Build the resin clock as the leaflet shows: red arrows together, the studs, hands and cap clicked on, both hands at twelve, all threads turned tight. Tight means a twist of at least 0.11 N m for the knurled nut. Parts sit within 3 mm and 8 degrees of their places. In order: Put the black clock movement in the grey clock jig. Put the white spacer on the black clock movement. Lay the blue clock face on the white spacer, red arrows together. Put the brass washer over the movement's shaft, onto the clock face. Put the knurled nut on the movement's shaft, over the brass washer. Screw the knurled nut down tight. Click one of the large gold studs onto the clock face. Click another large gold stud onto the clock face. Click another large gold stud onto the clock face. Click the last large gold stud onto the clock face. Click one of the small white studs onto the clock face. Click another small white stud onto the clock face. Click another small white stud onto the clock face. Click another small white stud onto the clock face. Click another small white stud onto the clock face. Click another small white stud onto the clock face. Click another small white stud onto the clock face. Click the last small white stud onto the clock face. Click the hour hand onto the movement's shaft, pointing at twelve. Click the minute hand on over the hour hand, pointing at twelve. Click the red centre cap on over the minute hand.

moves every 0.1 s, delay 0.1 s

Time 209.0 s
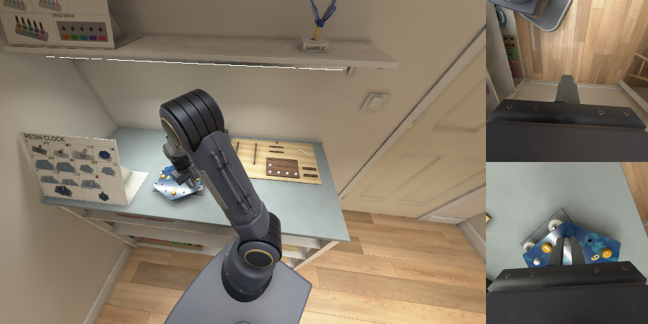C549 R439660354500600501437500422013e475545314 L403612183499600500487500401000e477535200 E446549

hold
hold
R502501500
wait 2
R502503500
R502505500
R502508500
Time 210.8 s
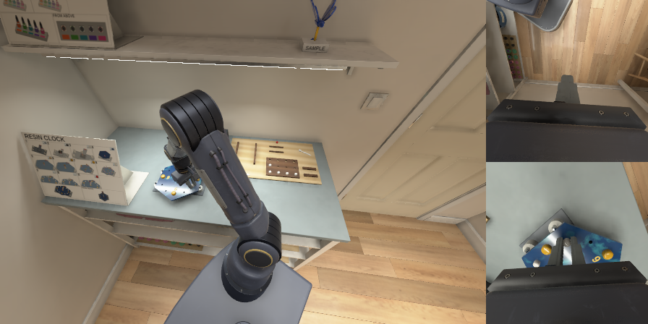C549 R439661354500600500437500422013e475545315 L403612183499600500487500401000e477535200 E446549

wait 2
R501496499
R501493499
R500490500
R499490501
R499493501
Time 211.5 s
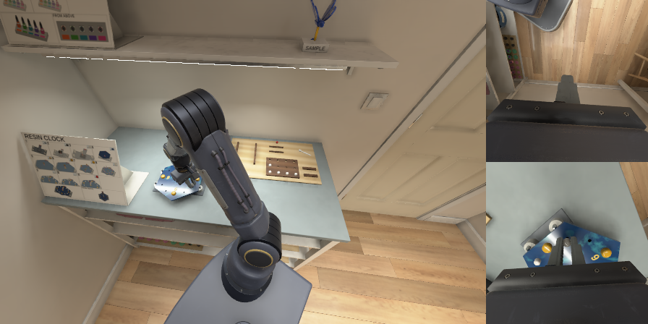C549 R439658354500600500437500422013e477544314 L403612183499600500487500401000e477535200 E446549

hold
hold
hold
R501502499
R501506499501500500500
R501509499
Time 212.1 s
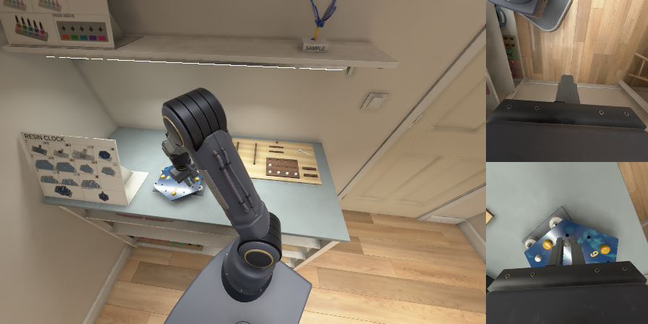C549 R439658354500600500437500422013e477544314 L403612183499600500487500401000e477535200 E446549

R501511498
R501510499
R501508499
hold
hold
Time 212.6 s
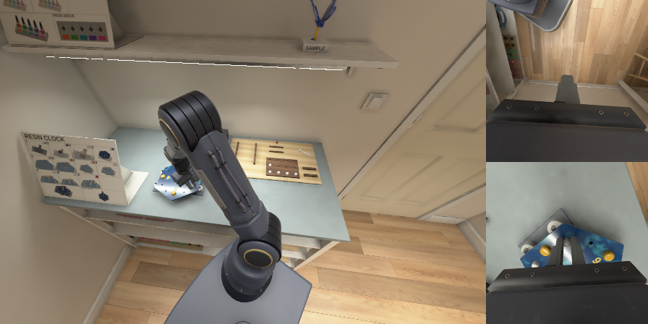C549 R439663354500600501437501423013e474546315 L403612183499600500487500401000e477535200 E446549

hold
R501502500500500500510
hold
hold
hold
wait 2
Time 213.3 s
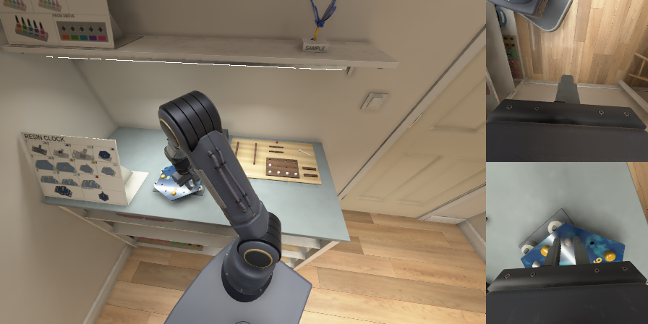C549 R439663354500600501437501423022e474546315 L403612183499600500487500401000e477535200 E446549

R499499498
R499496498
R499492499
R500490500
R501492500
hold
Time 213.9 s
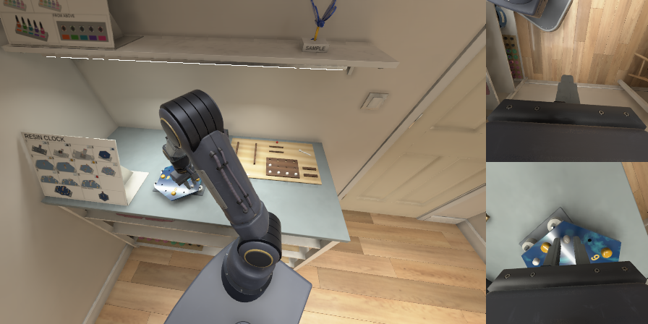C549 R439660354500600501437501423023e475545314 L403612183499600500487500401000e477535200 E446549

hold
R500499499500500500477
hold
hold
hold
hold
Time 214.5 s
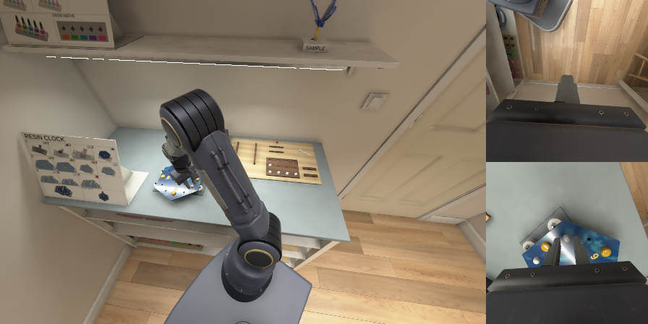C549 R438659354500600501437501423021e476544314 L403612183499600500487500401000e477535200 E446549

hold
hold
hold
R501500500
R501502500
R501504500
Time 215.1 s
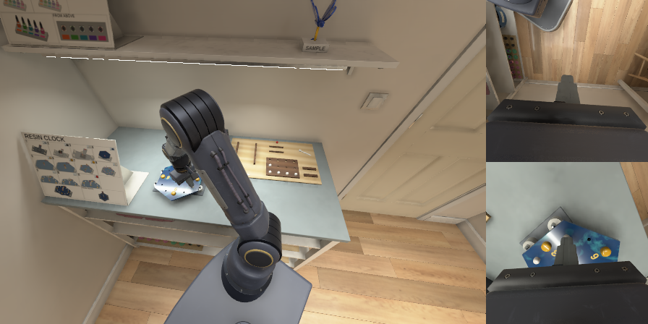C549 R439660354500600501437501423000e476544314 L403612183499600500487500401000e477535200 E446549

R501507499
R501510499
R501511499
R501511499
R501509499
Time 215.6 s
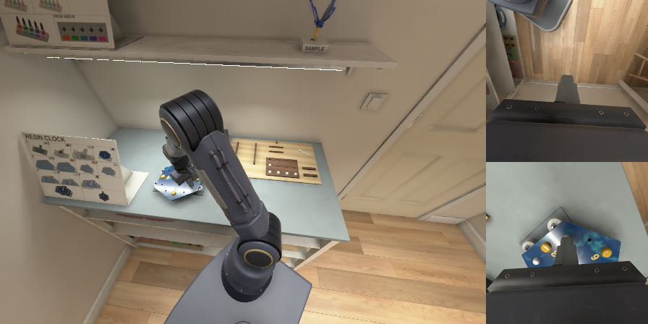C548 R438660355500600502437501423000e475545315 L403612183499600501487501401000e477535201 E446549

R501507499
R501502499
R501498499500500500523
R501497499
hold
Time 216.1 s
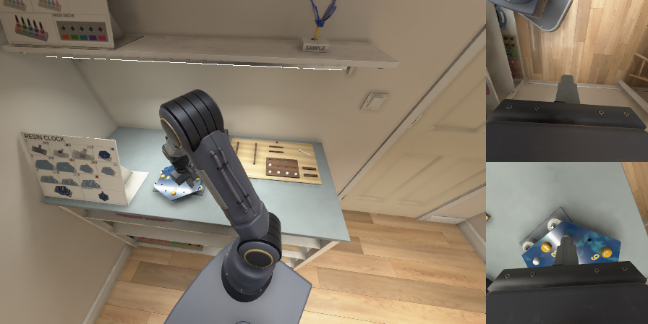C549 R439660354500600501437501423000e476544314 L403612183499600500487500401000e477535200 E446549

hold
hold
hold
hold
hold
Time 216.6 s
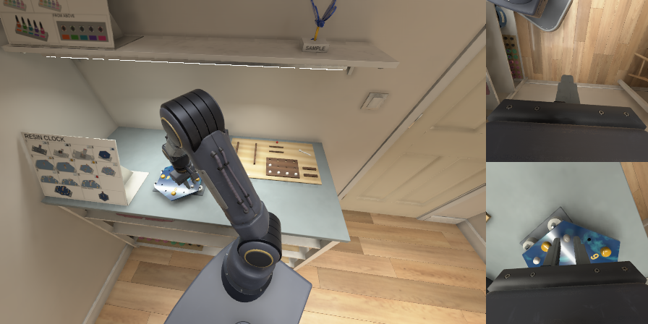C549 R439660354500600501437501423023e476544314 L403612183499600500487500401000e477535200 E446549

hold
R501502500
R501504500
R501506499
R501506499
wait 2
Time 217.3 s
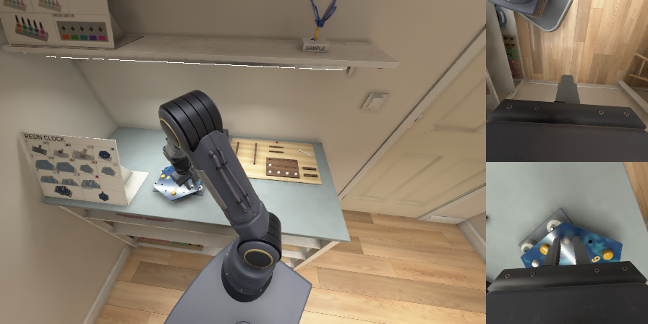C549 R439662354500600501437501422023e475545315 L403612183499600500487500401000e477535200 E446549

hold
R500499500500500500477
hold
R501500499
hold
hold
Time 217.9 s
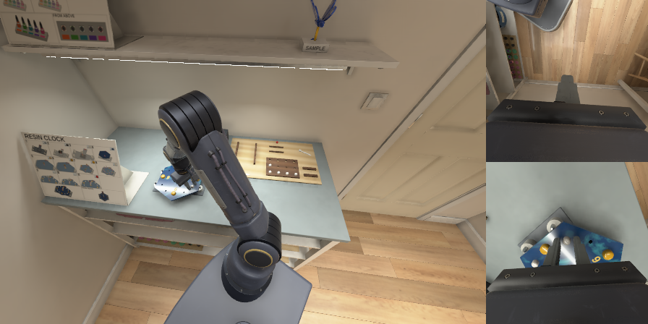C549 R439662354500600501437501422018e474546315 L403612183499600500487500401000e477535200 E446549

hold
R501498500
R501496500
hold
R500496499
Re498500497
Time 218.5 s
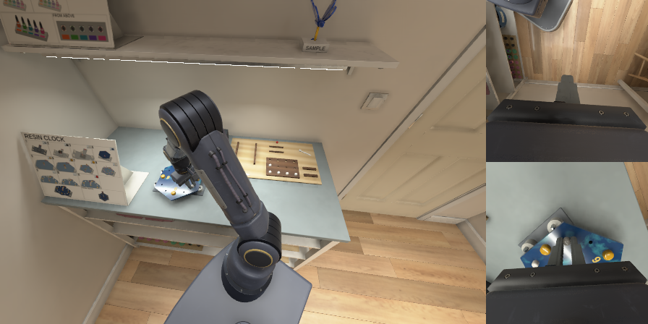C549 R439662354500600501437501422013e475545315 L403612183499600500487500401000e477535200 E446549

hold
hold
hold
R501499500
R501500500
R501501499
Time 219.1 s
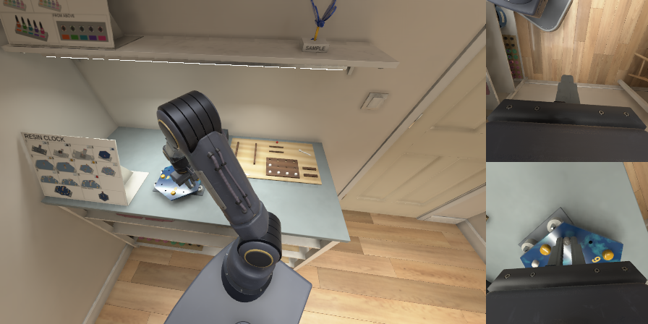C549 R439661354500600501437501422013e474545314 L403612183499600500487500401000e477535200 E446549

R501501499500500500513
hold
hold
hold
R501498500
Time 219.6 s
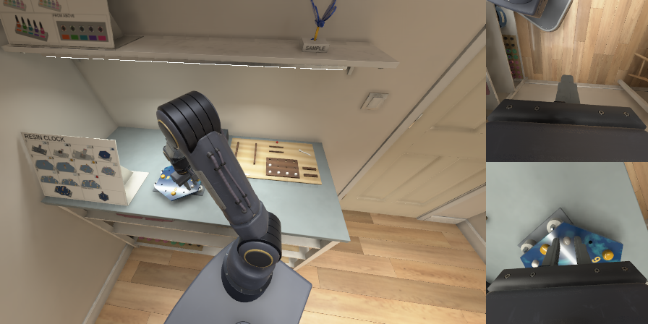C549 R439662354500600501437501422026e474545314 L403612183499600500487500401000e477535200 E446549

R501494500
R503488500500501500500
R512483503500504500500
R523482508500508500500
R537489513500513500500
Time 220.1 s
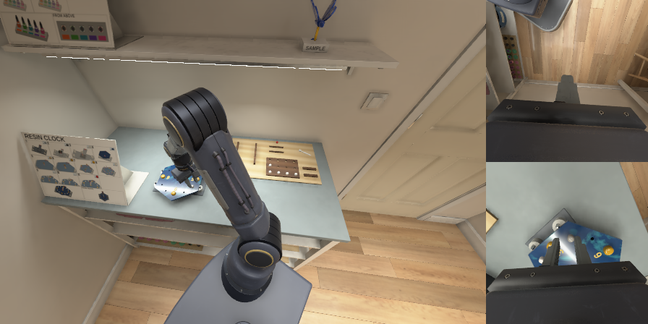C549 R442657355500600501434501425026e477543313 L403612183499600500487500401000e477535200 E446549

R548496517500516500500
R552499519500518500500
R553500520500519500500
R552500519500518500500
R552500519500518500500
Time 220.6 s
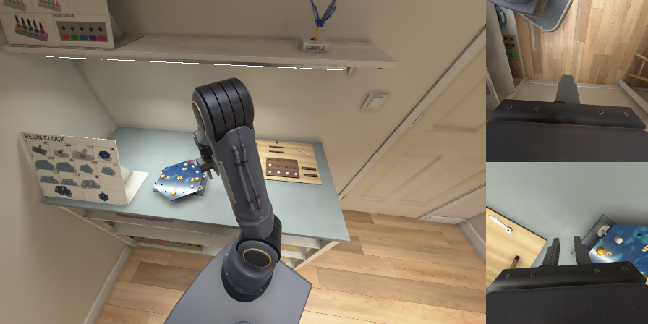C549 R467655365500600501414501449026e490540316 L403612183499600500487500401000e477535200 E446549

R553500520500519500500
R553501520500519500500e512502509
R552500519500518500500e509504510
R552500519500518500500
R553500520500519500500
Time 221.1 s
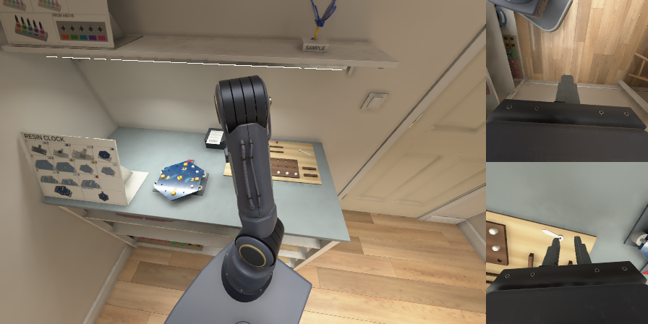C549 R495655376500600500402500481026e498540321 L403612183499600500487500401000e477535200 E446549

R553500520500519500500
R551500519500518500500
R550500519500518499500
R549500518501517499500
R544500516501515500500
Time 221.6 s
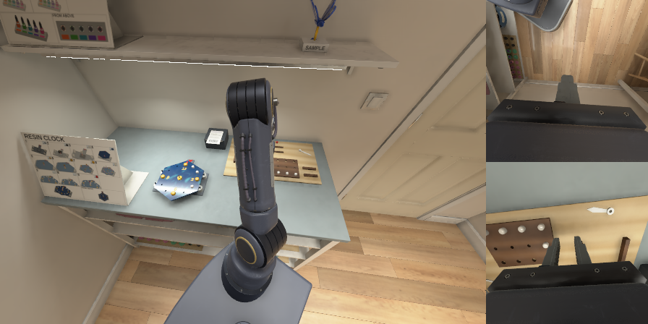C549 R522656387500600500401500516026e502545330 L403612183499600501487500401000e477535200 E446549

R532500511500511500500
R517500506500506500500
R506499502
hold
R500499499
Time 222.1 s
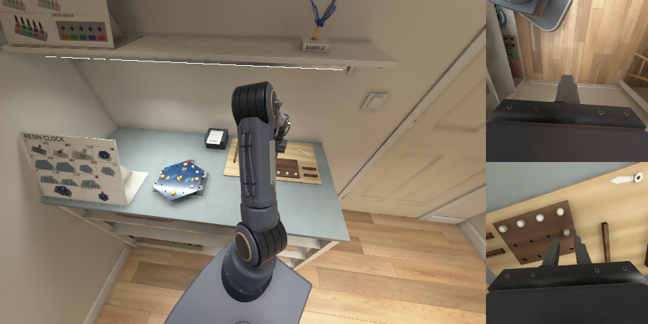C549 R534656391500600500404500529026e505549337 L403612183499600500487500401000e477535200 E446549

hold
hold
hold
R499499499
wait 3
R499506499500501500500
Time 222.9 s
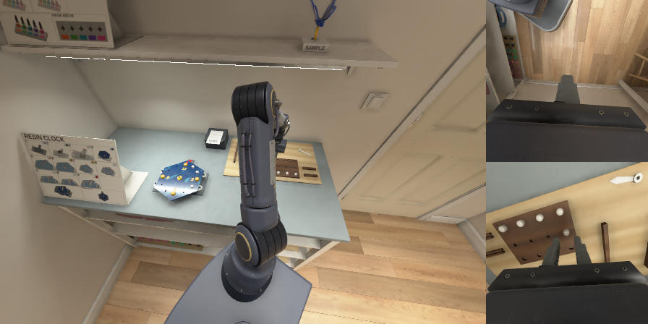C549 R534656391500600500404500529026e505549336 L403612183499600500487500401000e477535200 E446549

R499513499
R500517499
R500518499
R500517498
R500514499
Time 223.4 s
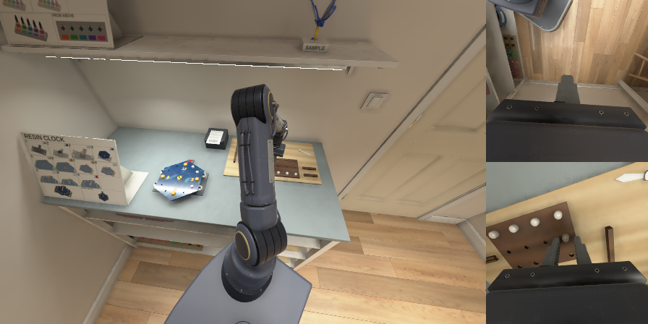C549 R534664391500600500405500530026e504553340 L403612183499600500487500401000e477535200 E446549

R500507499
R500503499
R500500499
hold
R500499499500500500474
hold
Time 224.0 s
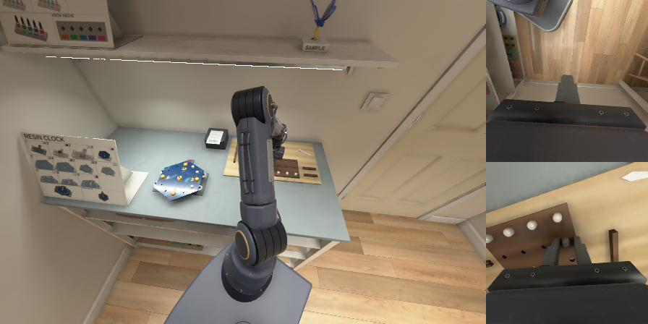C549 R534667391500600500405500530026e504555342 L403612183499600500487500401000e477535200 E446549

hold
hold
hold
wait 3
R499493500
R498485499
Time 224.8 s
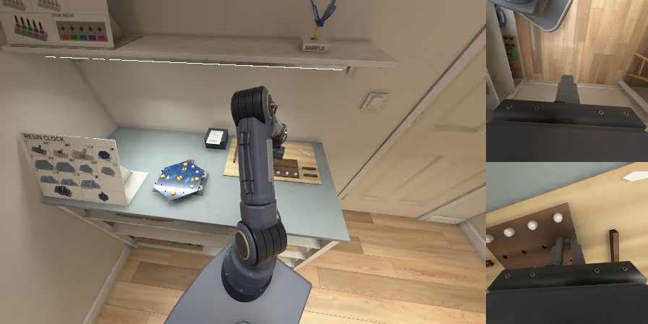C549 R534667391500600500405500530013e504555342 L403612183499600500487500401000e477535200 E446549

R494475497500498500500
R488471493500496500500e496483479
R474475488500492500500
R461483483500487500500
R454488480500484500500
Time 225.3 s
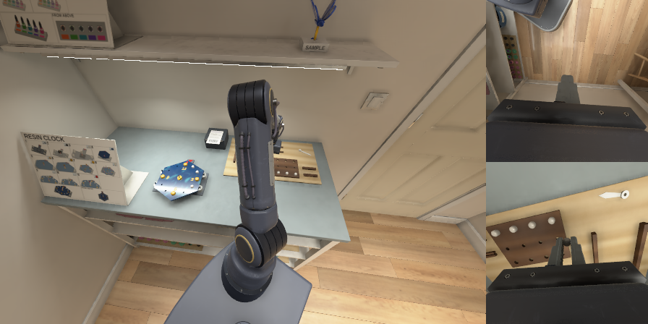C549 R525655388500600500402500521013e503547333 L403612183499600500487500401000e477535200 E446549

R450491478500483500500
R450492478500484500500
R450492479499484500500
R449491478499483500500
R450492478500483500500
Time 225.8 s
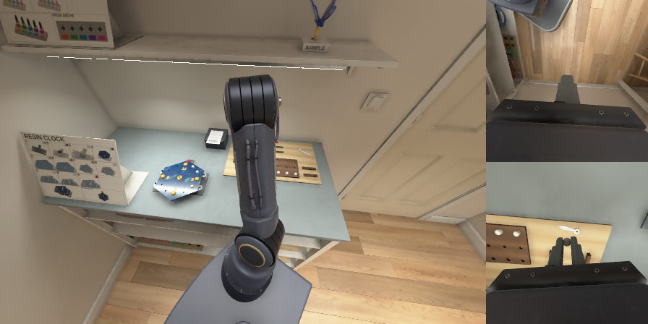C549 R496650375501600500401501487013e502538318 L403612183499600500487500401000e477535200 E446549

R450494479500483501500
R449497479500483501500e486498490
R450501478500484500500
R449504478500484500500
R449505479500483500500
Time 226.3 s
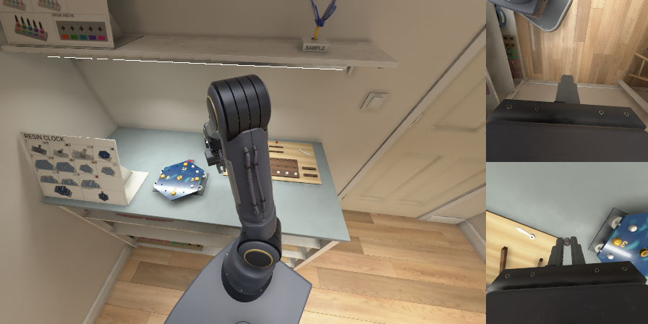C549 R471649365501600501408501460013e497537313 L403612183499600500487500401000e477535200 E446549

R449506479500482501500
R449506478500483501500
R450506478499484500500
R450507478499483500500
R453507480500484501500
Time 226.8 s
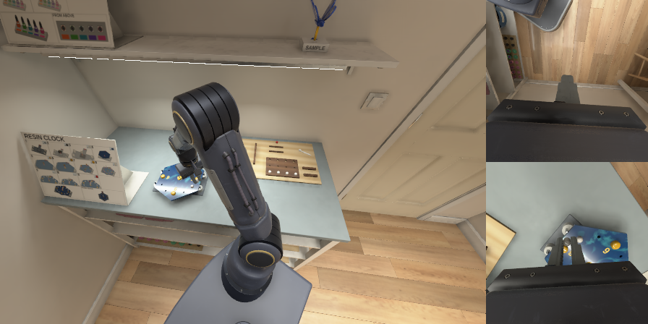C549 R444653354501600500425501433013e483540311 L403612183499600500487500401000e477535200 E446549

R463508484500488501500
R476509489500492501500
R489506495500496501500
R497503499
hold
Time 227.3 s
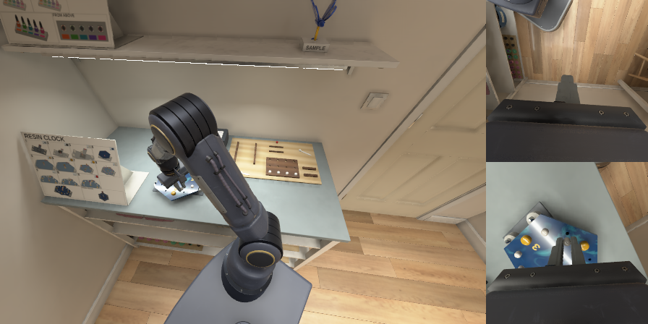C549 R429657348500600500438500422013e473544310 L403612183499600500487500401000e477535200 E446549

R501500500500500500500
R501499499
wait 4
R502499500
hold
hold
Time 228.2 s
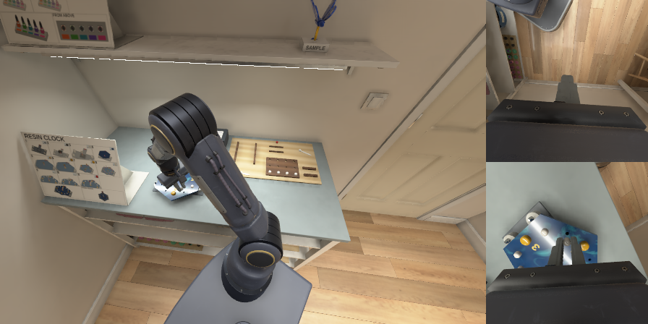C549 R430657348500600500438500422013e473545310 L403612183499600500487500401000e477535200 E446549

hold
R502502498
R503505497
R503508497
R503510498
R502509498
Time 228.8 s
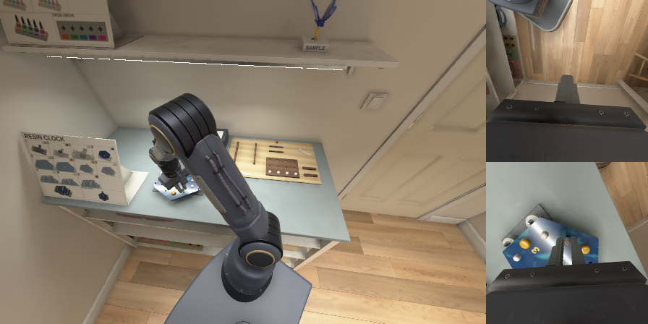C549 R430659347500600500438500422013e472545310 L403612183499600500487500401000e477535200 E446549

R501508499
hold
hold
hold
R500502500
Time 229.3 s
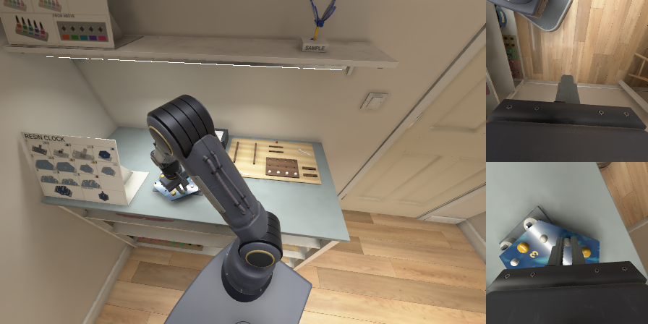C548 R430661347500600500438500422013e471546311 L403612183499600501487500401000e477535200 E446549

R500499500
R500494501
R499488501
R499489501
R500494500
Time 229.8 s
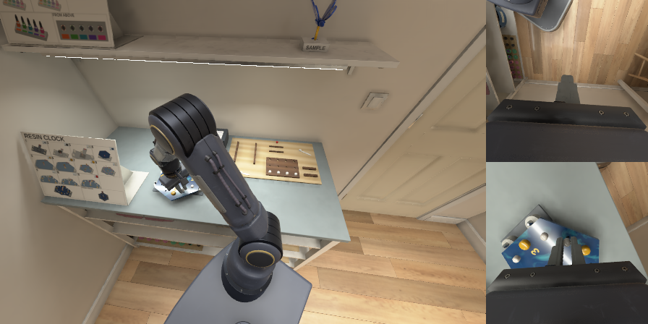C549 R430658347500600500438500422013e473545310 L403612183499600500487500401000e477535200 E446549

hold
hold
hold
R501501499498500497500
R502504497496500494500
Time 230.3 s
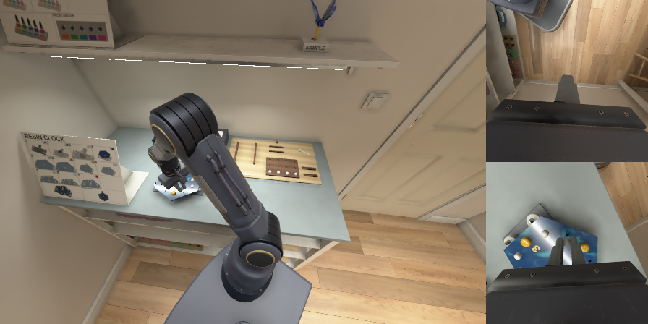C549 R430657347500600500438500422013e473544310 L403612183499600500487500401000e477535200 E446549

R502508497496500494500
R501510498497500496500e487508502
R501508499e491506501
R501506500e495503501
R501503500
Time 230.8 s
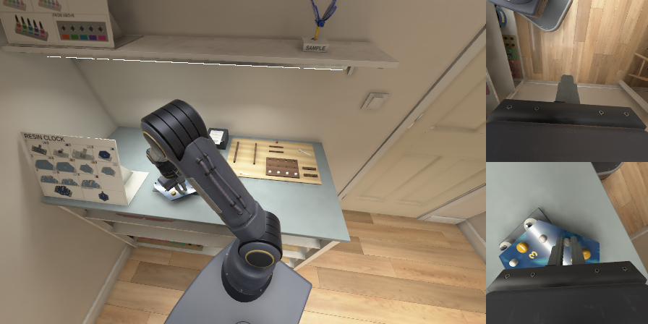C549 R431662346508600495438501422013e467549311 L403612183499600500487500401000e477535200 E446549

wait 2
R501502500
R501504500
R501507500
R501509500
R501508500
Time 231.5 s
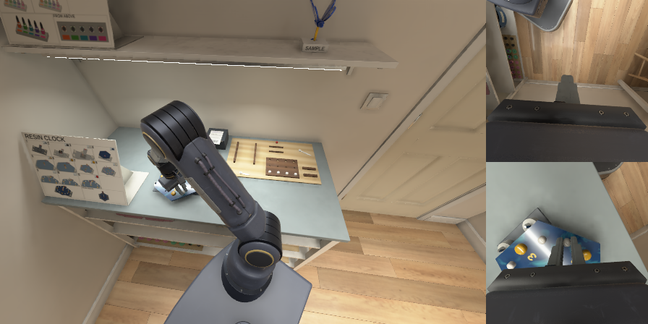C548 R430663347508600495438501422013e466549312 L403612183499600501487500401000e477535200 E446549

R501507500
R501502500
R501498500
R501495500
R501493499
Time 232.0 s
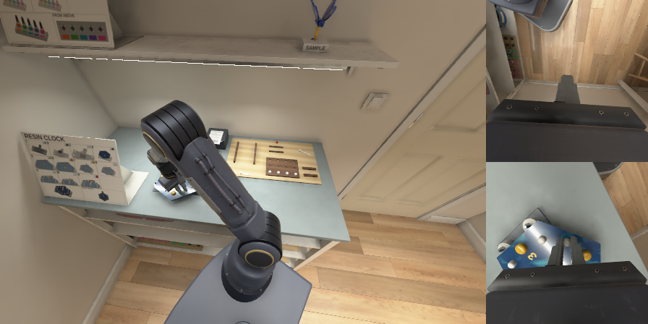C549 R431662346508599494438501422013e467549312 L403612183499600500487500401000e477535200 E446549

R501493499
R501496499
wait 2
R501498499
R501497499
hold
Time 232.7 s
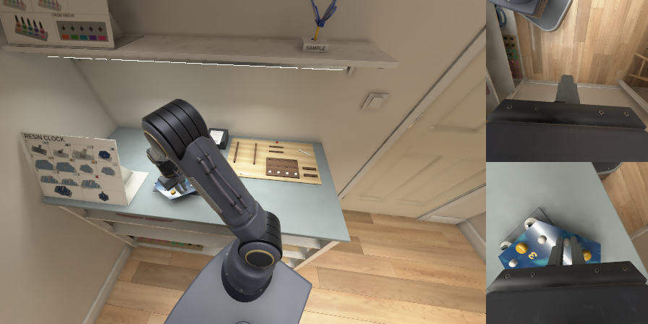C549 R431661346508600495438501422013e468548311 L403612183499600500487500401000e477535200 E446549

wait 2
R501499499
R501500499
R501502499
R501502499500500500513
hold
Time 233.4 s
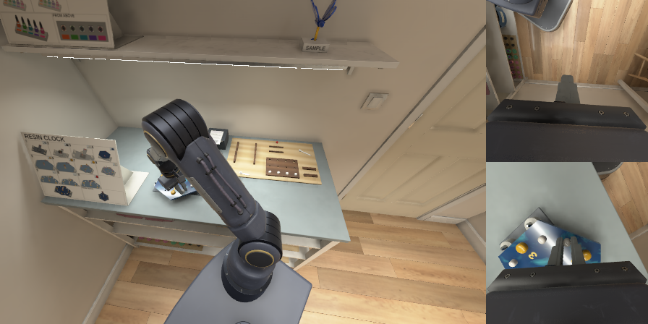C549 R431661346508600495438501422013e467548312 L403612183499600500487500401000e477535200 E446549

R500499499
hold
hold
hold
R501499500
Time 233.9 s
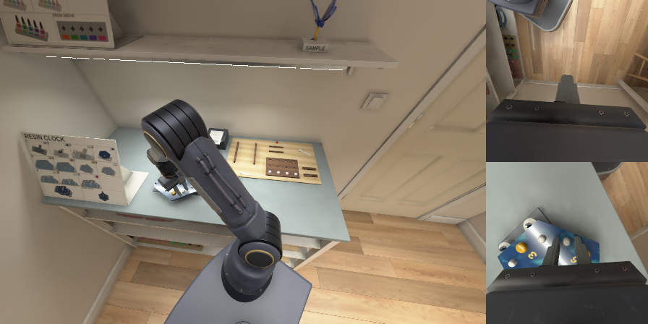C549 R430662346508600494438501422026e467548312 L403612183499600500487500401000e477535200 E446549

R502494500
R504487500500501500500
R513483502500503500500
R525483505501507500500
R538488508501511501500
